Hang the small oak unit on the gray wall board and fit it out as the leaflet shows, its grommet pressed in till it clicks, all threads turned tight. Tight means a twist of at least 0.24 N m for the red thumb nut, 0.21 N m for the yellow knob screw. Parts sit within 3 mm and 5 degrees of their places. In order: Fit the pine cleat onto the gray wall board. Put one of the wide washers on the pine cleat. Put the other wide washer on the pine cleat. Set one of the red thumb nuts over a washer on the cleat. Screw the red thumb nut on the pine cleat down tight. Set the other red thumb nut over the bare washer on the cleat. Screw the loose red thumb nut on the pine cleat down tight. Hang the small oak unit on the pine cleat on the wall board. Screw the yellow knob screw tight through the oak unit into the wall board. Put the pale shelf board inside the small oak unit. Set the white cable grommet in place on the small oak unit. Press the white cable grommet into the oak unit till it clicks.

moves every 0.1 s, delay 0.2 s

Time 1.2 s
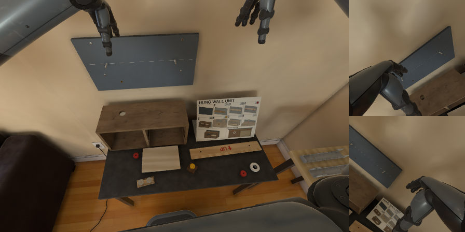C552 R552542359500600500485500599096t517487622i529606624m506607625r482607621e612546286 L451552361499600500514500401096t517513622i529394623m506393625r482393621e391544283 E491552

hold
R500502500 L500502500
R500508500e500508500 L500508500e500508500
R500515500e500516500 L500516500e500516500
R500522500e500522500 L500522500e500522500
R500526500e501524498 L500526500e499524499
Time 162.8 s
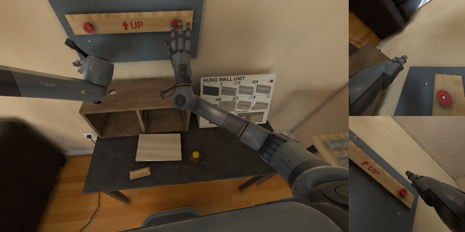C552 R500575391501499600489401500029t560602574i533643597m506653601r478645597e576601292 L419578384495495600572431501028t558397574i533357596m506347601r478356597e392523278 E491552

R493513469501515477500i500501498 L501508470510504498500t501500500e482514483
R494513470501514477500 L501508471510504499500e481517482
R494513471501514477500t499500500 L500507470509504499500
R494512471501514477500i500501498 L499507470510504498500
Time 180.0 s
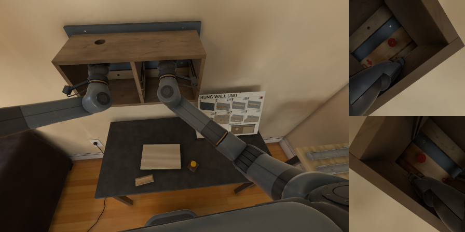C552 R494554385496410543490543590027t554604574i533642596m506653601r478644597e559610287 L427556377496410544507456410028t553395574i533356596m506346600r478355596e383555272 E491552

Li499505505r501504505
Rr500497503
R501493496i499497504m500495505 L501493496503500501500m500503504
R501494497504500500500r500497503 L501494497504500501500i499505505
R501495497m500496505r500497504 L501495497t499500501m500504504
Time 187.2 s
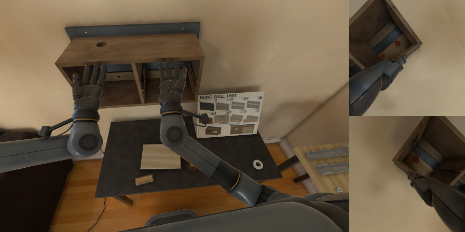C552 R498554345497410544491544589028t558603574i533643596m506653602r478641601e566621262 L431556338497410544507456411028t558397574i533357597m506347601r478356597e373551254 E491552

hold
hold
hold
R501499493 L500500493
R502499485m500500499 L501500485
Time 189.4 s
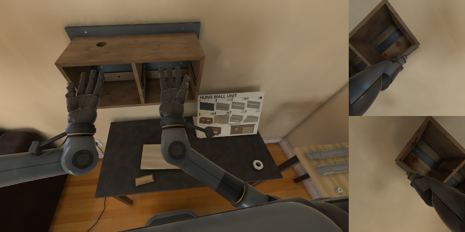C552 R499554334497410543491544590028t558603574i533643596m506653601r478641601e569622255 L432556327496410544507456411028t558397574i533357597m506347601r478356597e371550248 E491552

L498500499 B500500555
L497500498 B500500563
R498500499 B500500567
B500500566
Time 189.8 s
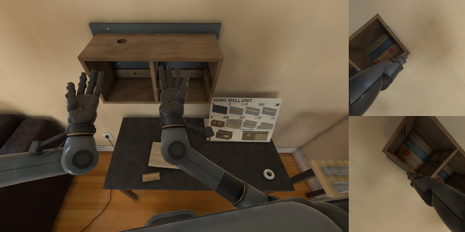C552 R499554334497410543491544590028t558603574i533643596m506653601r478641601e569622255 L432556327496410544507456411028t558397574i533357597m506347601r478356597e371550248 E491552

B500500561
B500500551
R501500500 B500500536
B500500519
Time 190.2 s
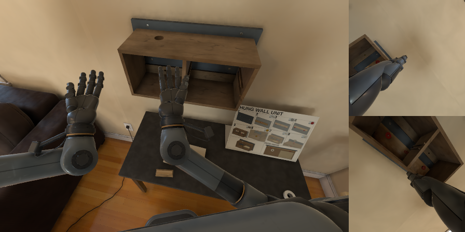C552 R499554334497410543491543590028t558603574i533643596m506653601r478641601e569622255 L432556327497410544507456411028t558397574i533357597m506347601r478356597e371550248 E491552

R502500500 L502500501
R503500501 L503500502
hold
hold
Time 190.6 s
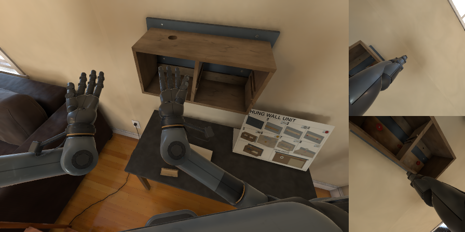C552 R499554334497410543491544590028t558603574i533643596m506653601r478641601e569622255 L432556328497410544507456411028t558397574i533357597m506347601r478356597e371550248 E491552

hold
hold
hold
R501500500
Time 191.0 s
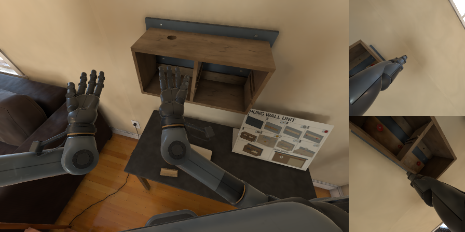C552 R499554334497410543491543590028t558603574i533643596m506653601r478641601e569622255 L432556328496410544507456411028t558397574i533357597m506347601r478356597e372550248 E491552

hold
hold
Rt503498501i500498502m500499502
Rt518482511i499490511m500480516r501495504
Rt522453529i498482517m500428521r505454519
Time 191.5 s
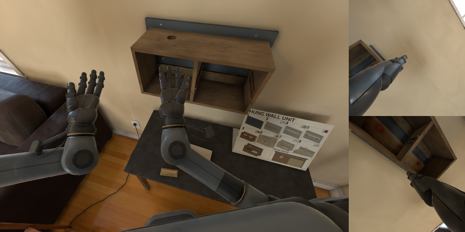C552 R499554334497410543491543590028t558603574i533643596m506653601r478641601e569622255 L432556328496410544507456411028t558397574i533357597m506347601r478356597e371550248 E491552

Rt501425544i496468524m500398489r508412501
Rt459409541i497475517m500415459r507409464
Rt444425523i498480511m500459454r504444446
hold
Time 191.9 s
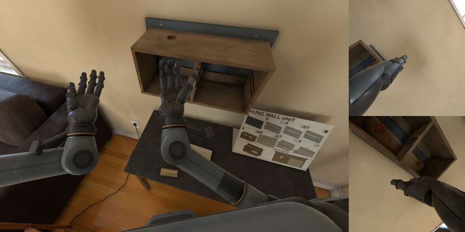C552 R499554334497410543491543590032t567535617i530615620m506553601r486557606e569622255 L432556328496410544507456411028t558397574i533357597m506347601r478356597e371550248 E491552

Rt479477497m500499492
Rt488491497r500500496
hold
hold
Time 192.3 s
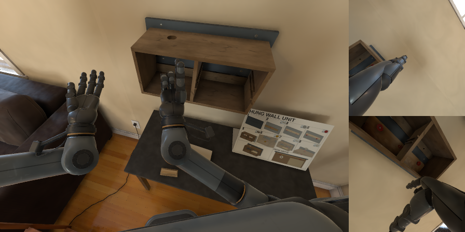C552 R499554334497410543491544590071t522488622i529606623m506544575r487540567e569622255 L432556328496410544507456411028t558397574i533357597m506347601r478356597e371550248 E491552

R496524502493493497500t498506502i499493502
R493548503485486494500t499511502i499488502
R493556503483483493500t500514502i499485501
R494556503483483494500t500511500i499489500
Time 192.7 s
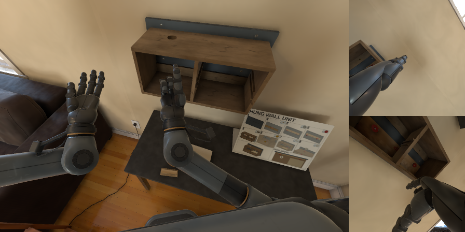C552 R497565335488416552484554583063t517492624i528600625m506544575r487540567e575621251 L432556328496410544507456411028t558397574i533357597m506347601r478356597e372550248 E491552

R494556504482484493500t500509499i499491499
R494556504481485492500t500509500i499489500
R497554502481487492500t500512500i499489500
R501553501480489492500t500506500i500497500
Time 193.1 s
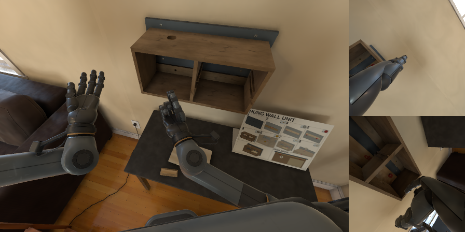C552 R493590338465434567473575560042t517506624i527585625m506544575r487540567e587616246 L432556328497410544507456411028t558397574i533357597m506347601r478356597e371550248 E491552

R504551499479492491500t500515499i499488499m500500497r500500498
R506551498478494490500t499500500i500497500m500499500r500501500
R509550497477496489500t500501500r500500501
R512549496477497487500t500503499i500496499m500500501r500500501
